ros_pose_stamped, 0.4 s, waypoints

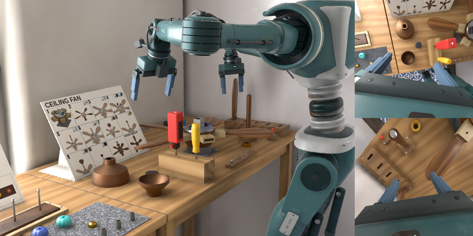R 504 -435 993, -9 5 -99, 51 86 0, 82. L 446 297 1102, 31 -15 -94, -42 -91 0, 110. Base. Camera -349 1450 1358, 51 -83 -23, -86 -52 -1
right_pose: {position: {x: 0.5043, y: -0.4351, z: 0.9931}, orientation: {x: -0.264, y: -0.963, z: -0.012, w: 0.050}}
right_gripper: {position: 0.0821}
left_pose: {position: {x: 0.4459, y: 0.2966, z: 1.1025}, orientation: {x: 0.961, y: -0.214, z: 0.170, w: 0.038}}
left_gripper: {position: 0.1098}
base: {forward: 0.0000, left: 0.0000, turn_left: 0.000}

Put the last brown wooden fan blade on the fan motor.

right_pose: {position: {x: 0.5047, y: -0.4346, z: 0.9930}, orientation: {x: -0.264, y: -0.963, z: -0.011, w: 0.051}}
left_pose: {position: {x: 0.4463, y: 0.2971, z: 1.1022}, orientation: {x: 0.961, y: -0.214, z: 0.171, w: 0.038}}
left_gripper: {position: 0.1100}
base: {forward: -0.0035, left: -0.0001, turn_left: -0.054}
